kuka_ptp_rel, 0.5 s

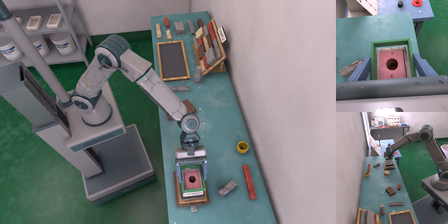R joints 38 30 -15 101 124 -38 101, 345 -539 148, -22 -68 -70, -95 30 1, 87. Torso joints 438. Base. Camera 192 -749 1019, 18 51 -84, 92 -39 -4

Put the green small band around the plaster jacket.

PTP_REL {A1 -1.32, A2 3.28, A3 -1.94, A4 1.64, A5 -3.46, A6 3.64, A7 6.13}
GRIP(76.7)
